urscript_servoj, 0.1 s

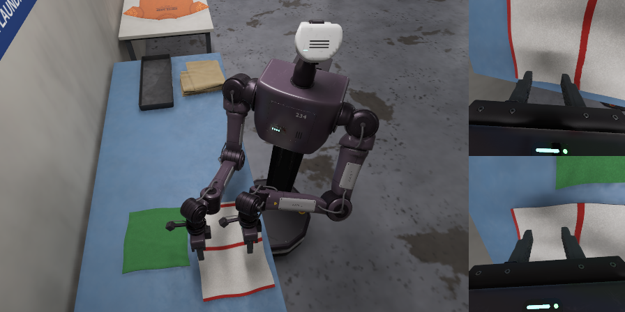R joints 22 -6 -7 93 26 -99 -139, 590 -143 121, 27 17 -95, -80 -51 -32, 45. L joints 40 8 -67 93 54 -116 130, 496 7 121, 27 17 -95, -81 -50 -32, 45. Torso joints 756. Base. Camera 823 95 1105, -55 -25 -80, -41 91 0
servoj([0.3831, -0.1095, -0.1237, 1.6276, 0.4574, -1.7336, -2.4300]) # right
rq_move(151) # right
servoj([0.6970, 0.1363, -1.1699, 1.6306, 0.9478, -2.0160, 2.2725]) # left
rq_move(151) # left
set_torso([0.756])
set_base([0.000, 0.000, 0.0000])

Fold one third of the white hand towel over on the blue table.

servoj([0.3975, -0.1039, -0.1443, 1.5880, 0.4553, -1.7325, -2.4132]) # right
servoj([0.6527, 0.1402, -1.1205, 1.6347, 0.9307, -1.9993, 2.2540]) # left
set_base([0.000, 0.000, -0.0005])
